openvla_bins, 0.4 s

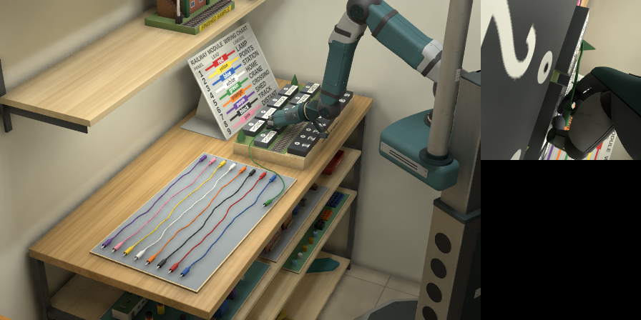R 125 -131 2544, -22 1 97, -97 13 -22, 0, tips 17 35 106, 19 56 107, 6 44 70. Base. Camera 2102, 0 -85 -52

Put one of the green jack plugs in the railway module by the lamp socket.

128 115 121 123 129 132 0 128 131 126 129 125 127 128 128 127 128 128 128
